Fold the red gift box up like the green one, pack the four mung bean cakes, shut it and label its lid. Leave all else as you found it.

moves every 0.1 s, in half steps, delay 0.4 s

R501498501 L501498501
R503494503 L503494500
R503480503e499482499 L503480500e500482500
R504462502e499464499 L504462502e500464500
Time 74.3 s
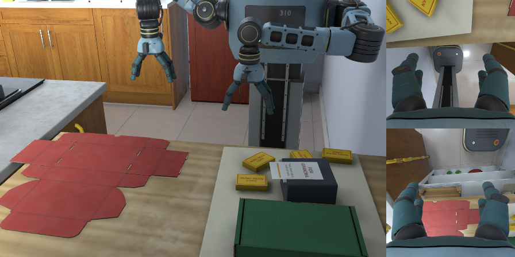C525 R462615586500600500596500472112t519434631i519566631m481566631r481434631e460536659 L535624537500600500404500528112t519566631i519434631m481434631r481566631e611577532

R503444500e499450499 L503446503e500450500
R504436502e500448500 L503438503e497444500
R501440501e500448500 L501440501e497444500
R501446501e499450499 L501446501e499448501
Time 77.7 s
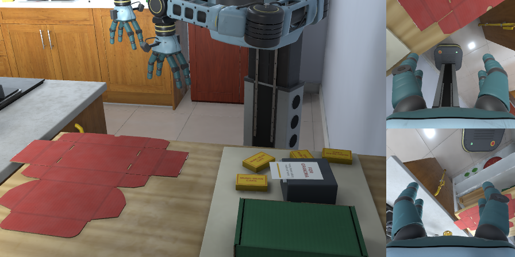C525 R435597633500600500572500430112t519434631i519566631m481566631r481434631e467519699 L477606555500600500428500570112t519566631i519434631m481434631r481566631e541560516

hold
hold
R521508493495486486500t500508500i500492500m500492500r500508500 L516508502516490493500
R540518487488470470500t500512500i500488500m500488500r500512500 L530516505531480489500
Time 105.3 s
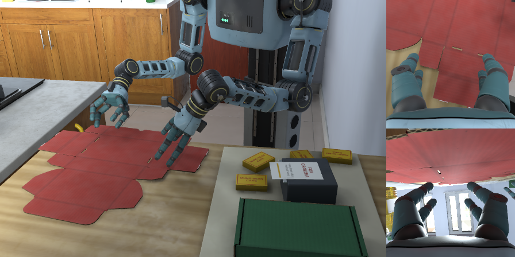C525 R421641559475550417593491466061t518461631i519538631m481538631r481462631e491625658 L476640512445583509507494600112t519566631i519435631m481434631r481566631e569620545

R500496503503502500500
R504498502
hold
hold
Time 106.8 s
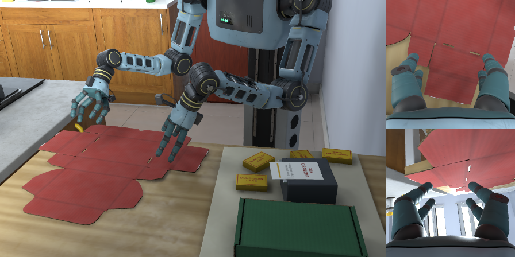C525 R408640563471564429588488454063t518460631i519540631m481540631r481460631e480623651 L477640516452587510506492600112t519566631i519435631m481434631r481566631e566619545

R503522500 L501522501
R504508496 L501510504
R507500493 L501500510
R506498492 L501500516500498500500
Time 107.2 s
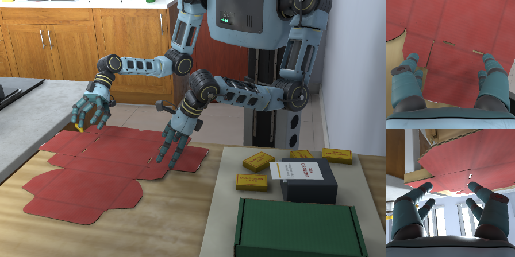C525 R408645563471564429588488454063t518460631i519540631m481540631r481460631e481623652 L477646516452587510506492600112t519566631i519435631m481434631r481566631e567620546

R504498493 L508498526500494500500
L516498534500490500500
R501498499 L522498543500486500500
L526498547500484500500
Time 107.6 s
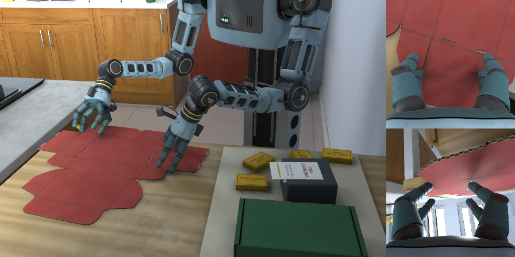C525 R408648563471564429588488454063t518460631i519540631m481540631r481460631e481623652 L477649516452587509506492600112t519566631i519435631m481433631r481566631e568620547

L526500547500482500500
R501500499 L525500543501484501500m500502501
L519500532501488501500
L512500519
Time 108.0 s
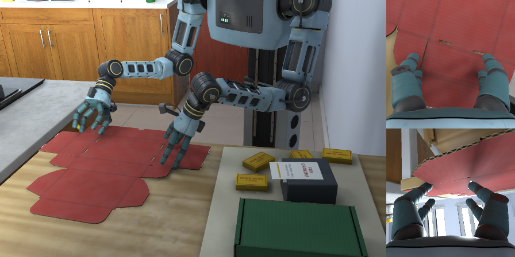C525 R408648561471564429588488454064t518459631i519540631m481540631r481460631e481623651 L478649520452587507501493600112t519566631i519435631m481433631r481566631e571622552

R503496500t501501500 L507498510m500502501
R501490501 L504492504
R500474506 L506476497
R497460508 L507462493
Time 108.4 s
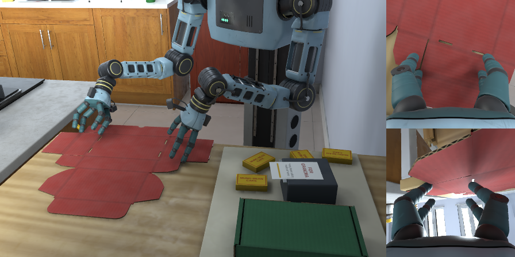C525 R408648561471564429588488454064t518459631i519540631m481540631r481460631e481623651 L482649529451587502490493599112t519566631i519435631m481433631r481566631e576624559

R498466507t499500500e496498496 L506466494m500500499
Lm500499500
R501494501
Lm500499500
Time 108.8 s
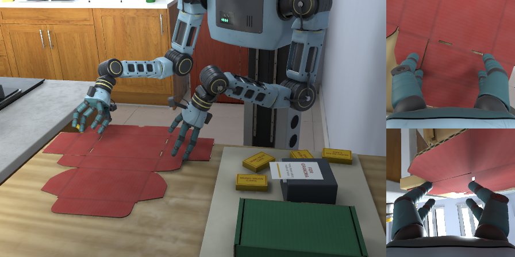C525 R408647561471564429588488454063t519460631i519540631m481540631r481460631e481623651 L483647530451587501489492599112t519566631i519435631m481434631r481566631e576625560

hold
L503500500500498500500
hold
R501498501
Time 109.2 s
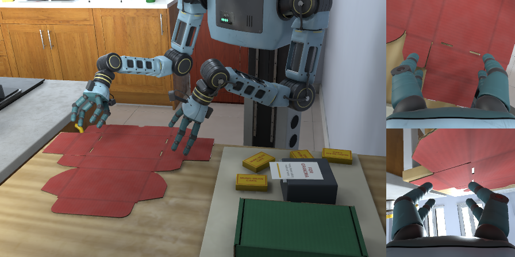C525 R408643562471564429588488454063t518460631i519540631m481540631r481460631e480623651 L484643529451587502489492599112t519566631i519435631m481434631r481566631e575624558

R501496501
hold
hold
hold
R544500491504504499500t500494500i500506500m500506500r500494500 L508496473497504506500t500494500i500506500m500506500r500494500
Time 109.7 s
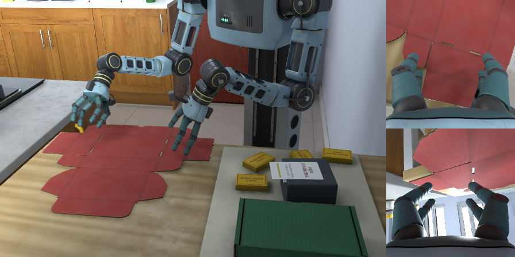C525 R408643562471564429588488454063t518460631i519540631m481540631r481460631e480623651 L484643529451587501489492599112t519566631i519435631m481434631r481566631e575624559

R588500482511510497500t500482500i500518500m500518500r500482500 L513496444497506511500t500488500i500512500m500512500r500488500
R621498476516514496500t500482500i500521500m500521500r500480500e577516485 L517494423497508517500t500488500i500512500
R628494472516514496500t500485500r500484500e583512479 L519494416495506518500t500489500i500512500m500510500r500490500
R626496473514514495500e583508476 L517492417494506520500t500489500i500511500m500510500r500490500
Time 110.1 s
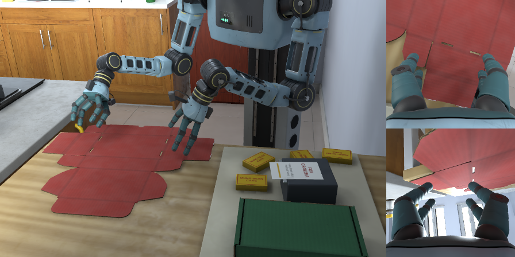C525 R408642562471564429588488454064t518460631i519540631m481540631r481460631e480623651 L484643529451587501489492599112t519566631i519435631m481434631r481566631e575624559

R621496476514514495500e578502478 L516494418494506520500t500488500i500512500m500511500r500490500
R605500480511512495500e567498480 L516494418495508518500t500489500i500512500m500510500r500490500
R584506483510510496500 L516494418495508518500t500489500i500511500m500510500r500490500
R554520490504506496500 L515494420494508520500t500488500i500512500m500510500r500490500
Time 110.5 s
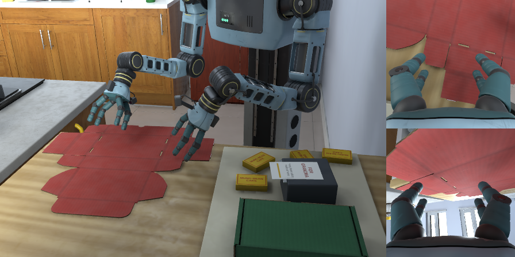C525 R425643559468570436584491447100t518442631i519558632m481558632r481442631e492625649 L486643517444583502493493600090t519553631i519447631m481445632r481555632e578624554

R526530498499502493500 L514494423494506520500t500488500i500512500m500511500r500490500
R506532506490494487500 L509496431494508522500t500488500i500512500m500511500r500489500
R497526514485490481500 L504498441492510527500t500488500i500512500m500512500r500489500
R497516514485490481500 L498502452491512531500t500487500i500513500m500513500r500488500
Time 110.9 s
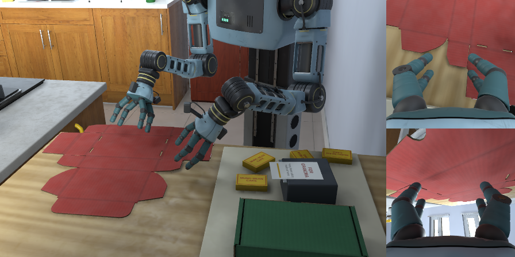C525 R445643555465576445579493439106t518439631i519561631m481561631r481439631e505625646 L489641500434575503500496600060t519537631i519461631m481458632r481542632e580622548

R497510511489492486500t501500500 L494502459489512532500t500494499i500513499m500513499r500487499
L492504463489514535500t500494499i500506499m500513499r500486499
L492502466491512534500t500497500i500505500m500507500r500493500
L495500477492508524500m500506500r500494500
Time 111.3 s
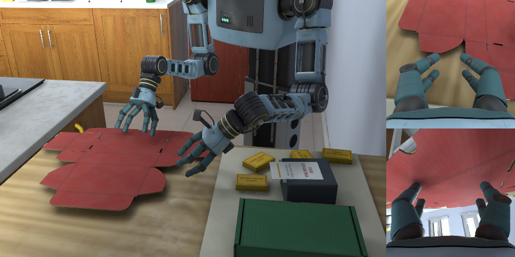C525 R447648555472575440580483442106t518439631i519561631m481561631r481439631e506625648 L490641488424564505506500600032t519523631i519475631m481471632r481530632e581620543

Rt501501500 L499500490t500498500i500504499m500504499r500496499
Lt500494497i500511496m500510496r500489496
Lt500499500i500501500m500501500r500498500
Rt502501500 L500498503500500500500t500501501i500498501
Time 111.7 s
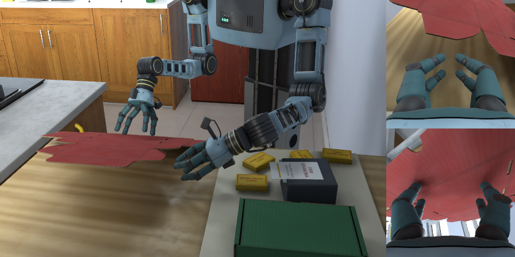C525 R447649556477574437581478445106t518439631i519561631m481561631r481439631e504625650 L488641481413548508514507599016t519515631i519484631m481483631r481518631e579619540

L494500503
R501502501500500500500 L470510506501500504500
R500504500501502501500 L442522511501500510500
R501504499503502503500t500501501 L423530515503500514500r500501500
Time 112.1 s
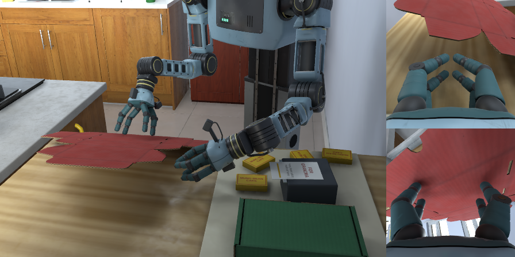C525 R447649556477574437581478445106t518439631i519561631m481561631r481439631e504625650 L488641480411545509514509599007t519512630i519490630m481489630r481512630e579619540

R501504499504504504500 L420528515502500517500
R501504499504504504500 L430522514501500516500
R501502499505504509500 L446516510501500513500
R503502494512506516500e513498482 L467510509
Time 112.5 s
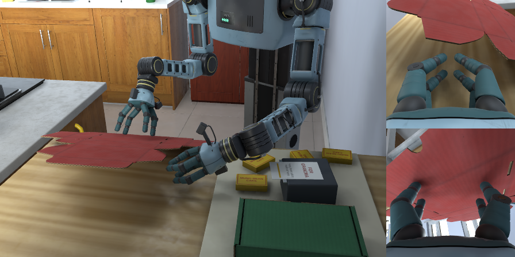C525 R447649556476574438581479445106t519439631i519561631m481561631r481439631e505625650 L481644481410542509514509599012t519514631i519486631m481486631r481514631e575618540

R506498492519506526500 L486504505
R506496489523502533500
R505498485523496533500t499500500i500499500
R500504480518484527500
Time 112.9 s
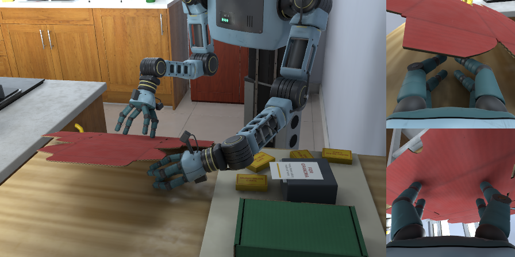C525 R447650556473575440580483442106t519439631i519561631m481561631r481439631e505625649 L470647483406534510514509599013t519514631i519486631m481486631r481514631e566616539

R496510479514472520500
R491514476508460514500 Lt500501499
R489516474505456509500i500500501e447502509
R489518474503452506500e443500507
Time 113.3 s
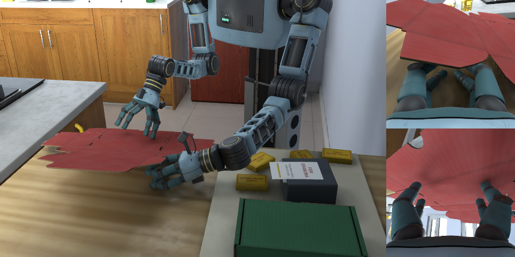C525 R448648555460576449581503441106t519439632i519562631m481561631r481439631e507625646 L469648484406533510514509599012t519514631i519486631m481486631r481515631e564615539

R492520477500454506500
R493522484491462503500i500500502
R496526493479474498500 Lt500500501
R497528503468486498500i500499502
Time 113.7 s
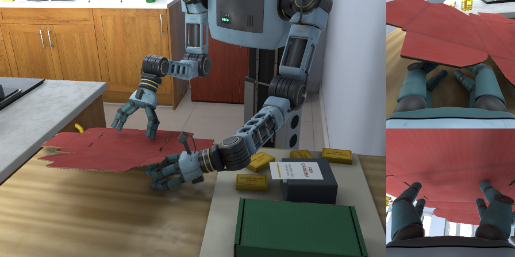C525 R447647550470576443593509464105t518439632i519561630m481561631r481439631e498625647 L468648484406533510514509599013t518514630i519486631m481486631r481515631e564615539

R500528508459494501500
R503526511455498507500i500498501
R503524511453500509500e520496564
R503524511453500512500t502501500e504490562
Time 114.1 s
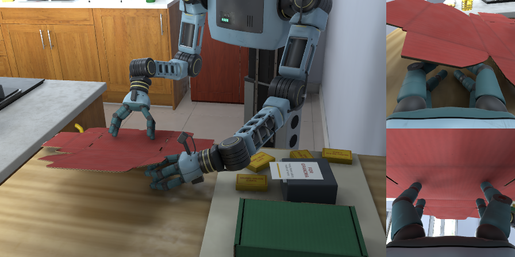C525 R446647547487571431599503484106t518439632i519562631m481561631r481439631e490625650 L468648484406533510514509599013t518515631i519486631m481486631r481515631e564615539

R503524511455500510500e479484562
R501522510462500509500t503502500e455480554
R500522508473502506500t503503501i500499500e444480543
R498522507486502505500e457484525
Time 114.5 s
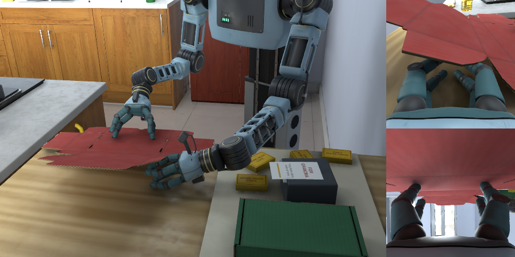C525 R446648549487547413599499485107t516438631i519561632m481561631r481439631e492625661 L469648484406533510514509599013t518515631i519486631m481486631r481515631e564615539

R498520504t504503501
R500520503503500503500
hold
Rt505502501i500496501
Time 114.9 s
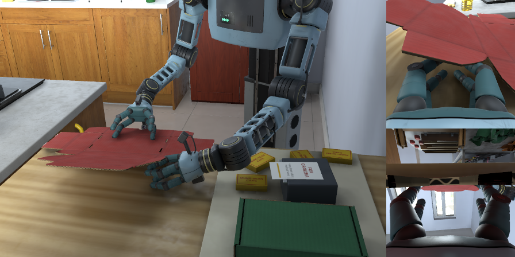C525 R446648550485524404599499485108t516438630i519562631m481561631r481439631e486622671 L469648484406533510514509599013t518514631i519486631m481486631r481515631e564615539

hold
Rt505502501i500495501 Lt501501499
Rt506502501
Ri500494502
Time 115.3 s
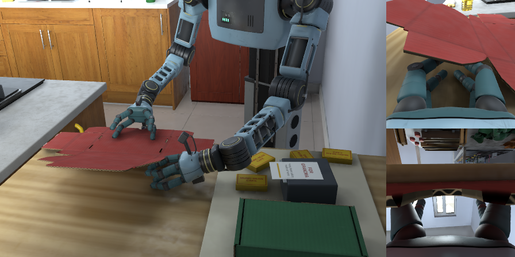C525 R446648550485522404599499484108t517439631i519563631m481561631r481439631e483620672 L469648484406533510513509599013t518514631i519486631m481486631r481515631e564615539

Rt506502500
hold
Ri500493502 L489490503509500497500t500500501
L467472509526500489500
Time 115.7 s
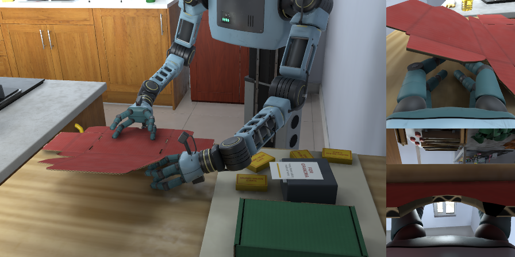C525 R446648550484522404599500484108t518439631i519563630m481561631r481439631e484620672 L469648484406533510513509599013t519515631i519486631m481486631r481515631e564615539

R500522503i500492502 L447456517540498481500
R500524503t505502500 L439452528550494477500
R500526503i500492502 L440456538553490477500
L451462547554488479500
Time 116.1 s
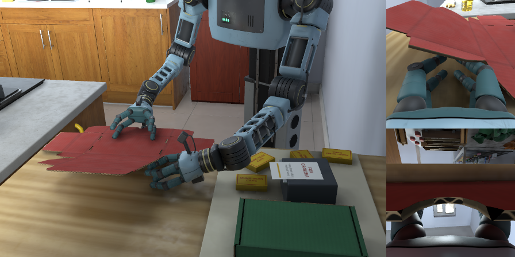C525 R446648550485522404599501484108t519439631i519563631m481561631r481439631e483620672 L468647484406533511514506599014t519515631i519486631m481486631r481515631e564615539

Ri500492502 L461466551554486479500
L472470555553484477500t499500500
Rt504503501 L482472559553484477500
Ri500491503 L490476565551482476500
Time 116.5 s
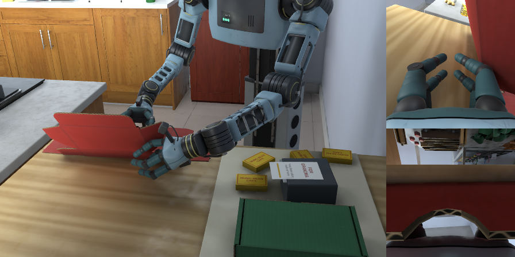C525 R446648550485522404599500485108t519438631i519562631m481561631r481439631e483620672 L459639489410540519509476597013t519515631i519486631m481486631r481515631e558611536

L494482572550484474500
L497484575547484474500
L497492578539490477500r500502500
Rt504504501i500490502 L495506579523498478500
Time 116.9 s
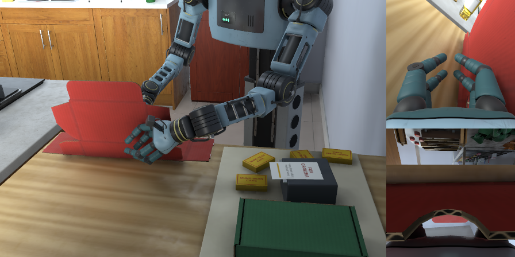C525 R446648550485522404599500485108t519438631i519562631m481561631r481439631e483620672 L455634499414545524495445584013t518514631i519486631m481486631r481514631e555612539

L488522578510510476500
L483540569502522470500
L480548555494532470500r500502501
Ri500489503 L482546539484540474500
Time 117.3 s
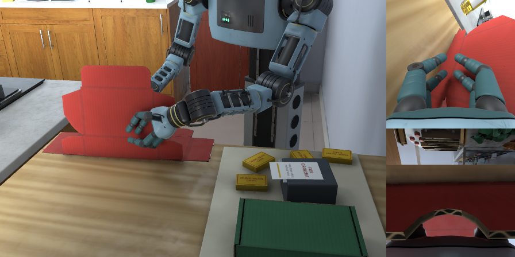C525 R446648550485522404599500485108t519438631i519562631m481561631r481439631e483620672 L455631513419550530479427565013t518514631i519486631m481486631r481514631e555615546

L487538524478544483500r500502501
Rt504505502 L490532515473544490500
L491530514470542492500m500497501r500499500
L493530515468538495500
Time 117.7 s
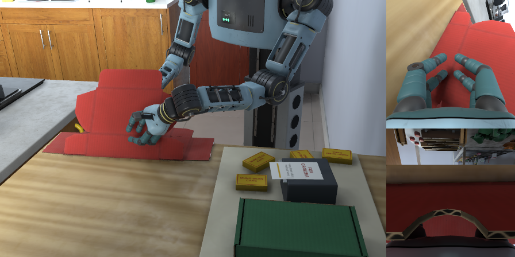C525 R446648550485522404599500484107t519438631i519562631m481561631r481439631e483620672 L453638525433562540477431568013t518514631i519486631m481486631r481514631e552613547

L497528514472530497500m500496501
Rt504505501 L498526510m500495501r500493499
Rt501503501i500492502m500496501r500503501 Lm500498501r500492500
Rt500506501i500489502m500491502r500509502 Lm500500501r500491500
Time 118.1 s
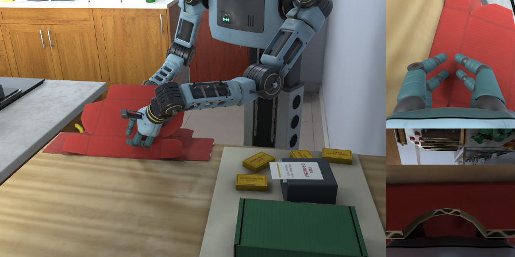C525 R446648550485522404599500484107t519438631i519562631m481561631r481439631e483620672 L452642527447572545490442581013t518514631i519486631m481488630r481519632e545606541

Rm500491502r500509502 Lm500501500r500490500
hold
Rt502504501i500492502m500499500r500501500 Lr500489499
Ri500494502m500502500r500498500 Lr500488499
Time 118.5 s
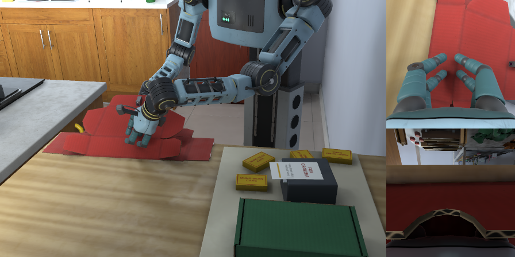C525 R446648550485522404599500484107t518438631i519562631m481561631r481439631e483620672 L451642528453577543500451587013t518514631i519486631m481485631r481520631e543604540

Rt502503501i500495502m500504499r500496499 Lr500487498
Rt502502500i500496501m500504499r500496499 Lr500486498
Ri500497501m500504499r500496499
Rt502501500r500497499 Lr500485497
Rm500503499 Lr500485497
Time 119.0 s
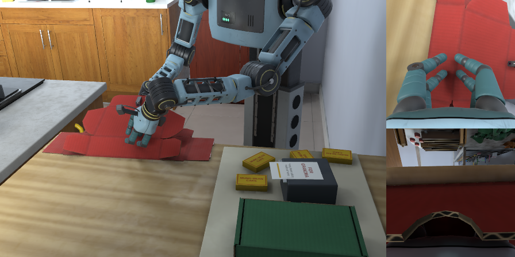C525 R446649550484522404599499484106t517439631i519562631m481554633r481446633e483621672 L451642529454577544500451587013t518514631i519486631m481485631r481519632e543604540

Ri500498501 Lr500484497
Rr500498500
Lr500483496
Rm500501500 Lr500483496
Lr500482496
Lr500482495
hold
Lr500481495
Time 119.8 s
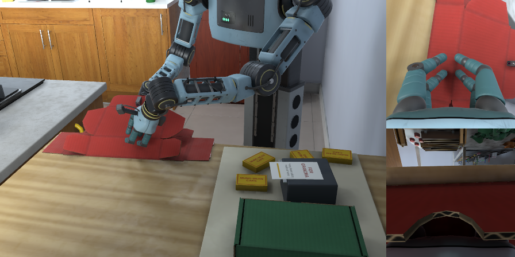C525 R446649550485522404599499484107t517439631i519562631m481560632r481440632e483620672 L451642529454577544501451587013t518514631i519486631m481485631r481517632e543604540

Lr500481494
hold
hold
Lr500480494
Lr500480493
hold
Lr500479493
hold
hold
Lr500478492
hold
hold
hold
Lm500501500r500477491
hold
hold
Lr500476491
hold
Lr500476490
Lm500502500
Lr500475490
hold
hold
Lr500475489
Lr500474489
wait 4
Lr500473488
Lm500503499
hold
hold
Lr500472488
hold
Lr500472487
hold
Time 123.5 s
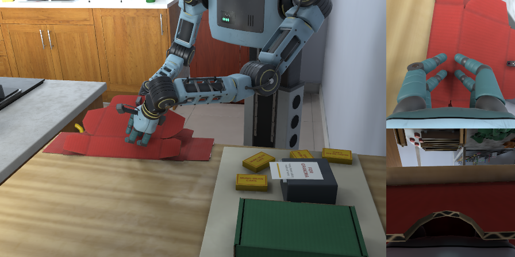C525 R446649550485522404599499484107t517439631i519562631m481560632r481440632e483621672 L451642529454577544501451587013t518514631i519486631m481485631r481515631e543604540

hold
Lm500504500r500472487
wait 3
Lr500479491
Lr500480491
Lm500501500r500481492
Lr500482493
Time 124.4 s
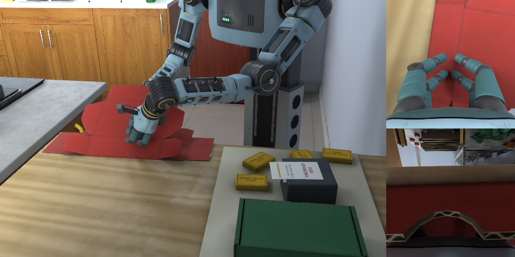C525 R446649550485522404599499484107t517439631i519562631m481560632r481440632e483620672 L451642529454578543501452588013t518514631i519486631m481487631r481509629e543604540

L501526499500496500500r500483493
L504518493511482500500r500484494
L507508487524466502500m500501500r500485495
L509496483532454505500r500486495
L510484479535448508500m500500501r500487495
L513468473531452515500m500499501r500500499
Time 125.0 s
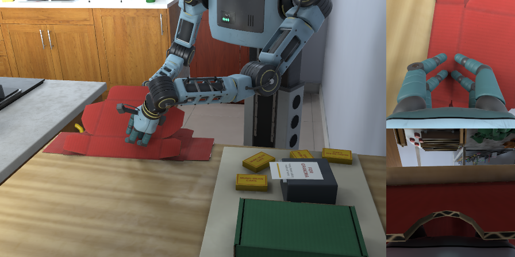C525 R446649550485522404599499484107t517439631i519562631m481560632r481440632e483621672 L451642529454578543501452588013t518514631i519486631m481487631r481509629e543604540

L516456465522460523500r500512504
L519452454514468529500r500515505
L518454444505474531500r500513504
L516468432498484527500m500500499r500510502
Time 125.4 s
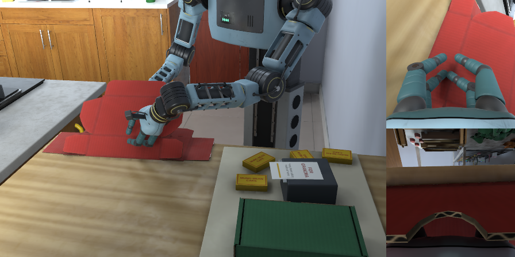C525 R446649550485522404599498484107t516439631i519563631m481560632r481440632e483621672 L453640526440568542480436574013t518514631i519486631m481486631r481499626e548610544

L513482424490492524500r500507501
L513500421481500521500r500503500
L517510423473504521500r500499500
L524518424466510519500
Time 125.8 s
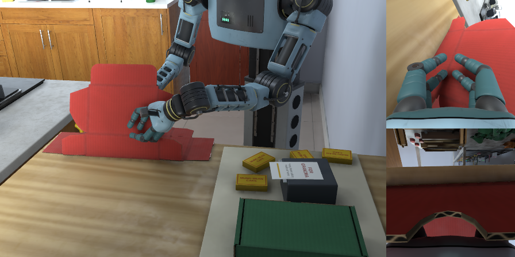C525 R446649550485522404599498484107t516439631i519563631m481560632r481440632e483621672 L455631518423554534478427565013t518514631i519486631m481486632r481512631e554615548

L537522432461516515500
L568512446457528508500
R501516501 L598500461452540499500
R501506501 L618490473449548493500
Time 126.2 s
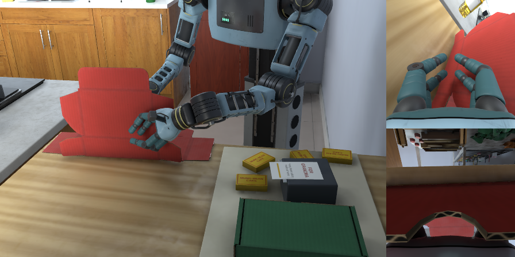C525 R446649550485523404599498484107t516439631i519563631m481560632r481440632e483620672 L458630506417547529486432572013t518514631i519486631m481486631r481516631e556614544

R501494501 L625488477449552490500
R501490501 L628486480451552489500
R501488501 L623486484454550489500
R503490503 L586490492469536491500
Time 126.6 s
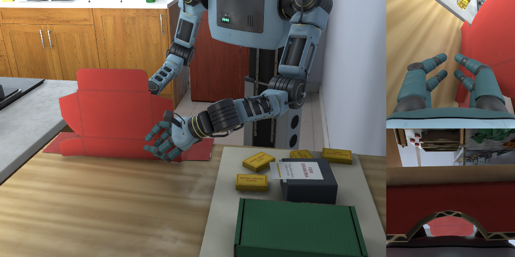C525 R446649550485523404599498484107t516439631i519563631m481560632r481440632e483620672 L471632495419551530506456590013t518514631i519486631m481486631r481515631e563614537

Rt500499500i500500499m500501500r500499499 L545494498
hold
L503500503499502499500
Ri500501500
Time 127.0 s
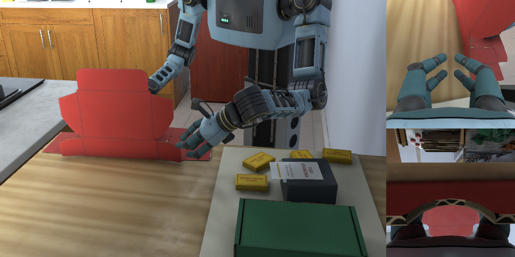C525 R446647550485524404599500484105t518440631i519561631m481560632r481440632e485621672 L493630491433565535532483593013t518514631i519486631m481486631r481515631e576613530

hold
R501500507t500506500i500493500m500495499r500506500 L503500509497502500500t500506500i500494500m500494500r500506500
R492496532504500499500t500512500i500487500m500489499r500512500 L508504540483518497500t500518500i500482500m500482500r500518500
R483494563507502499500t500512500m500489500r500512500 L514508578466536494500t500525500i500475500m500475500r500525500
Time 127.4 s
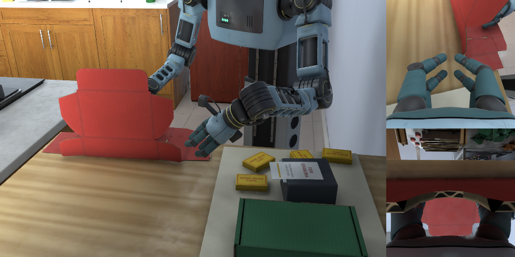C525 R446647550485524404599500485106t518439631i519561631m481561631r481439631e485621673 L497630491436568536536486592013t518514631i519486631m481486631r481515631e579612528

R477494591511502497500t500512500i500488500m500488500r500512500 L517510605454548492500m500479500
R474494606514500497500t500511500i500489500m500488500r500512500e491458580 L520510616449552490500
R472496610514500497500t500506501i500490501m500490501r500509501 L519510618449552490500
R472500604516500499500t500503500i500496500m500497500r500504500 L516512615451554489500
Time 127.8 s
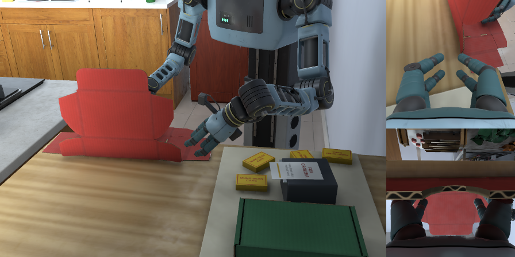C525 R445647553485526405599500484090t518447631i519553631m481554631r481446631e485620674 L497630494439571535542491591032t518525632i519476631m481477631r481524632e580612529

R474514586520500498500t500504500i500493500m500494500r500506500 L502514603451554489500
R476530562524500496500t500513498i500482498m500482498r500518498 L481516590451554489500
R478540538526500495500t500503500i500494500m500494500r500505500 L448518570449554490500
R480542519526500495500t500498500i500504500m500502500r500497500 L422518552449554490500
